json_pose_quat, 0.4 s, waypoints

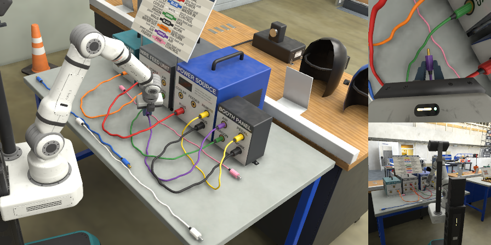R 520 214 65, 5 40 -92, 100 -10 1, 18. Base. Camera 35 -1289 1162, 33 74 -59, 93 -36 7
{"arm": {"position": [0.520, 0.214, 0.065], "rotation": [0.134, -0.724, -0.659, -0.154], "gripper": 0.018}, "base": [0.000, 0.000, 0.000]}

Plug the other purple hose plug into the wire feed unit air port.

{"arm": {"position": [0.525, 0.226, 0.108], "rotation": [0.120, -0.782, -0.588, -0.166], "gripper": 0.000}}
